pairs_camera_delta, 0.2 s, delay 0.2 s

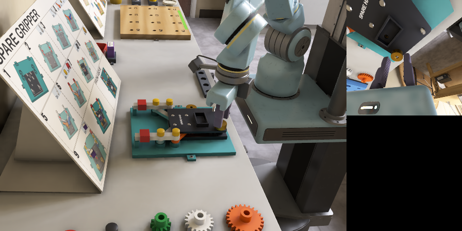R 113 -4 788, -7 83 56, 47 -46 75, 31. Camera 1337, 7 -83 -55

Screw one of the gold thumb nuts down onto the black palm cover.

position x=-11 y=+3 z=+4 rotation rx=+2.5 ry=-32.3 rz=-22.0
